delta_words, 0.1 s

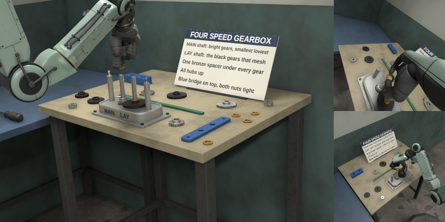R -172 341 1462, -14 99 1, 13 1 99, 11, tips 22 35 129, 24 76 131, 8 54 76, -13 52 67. Base. Camera 494, -2 32 95, 100 6 0

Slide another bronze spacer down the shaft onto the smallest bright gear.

R down 10 tipaway 0 close 11t501503498i501496499m500500500r500500500 B500500500
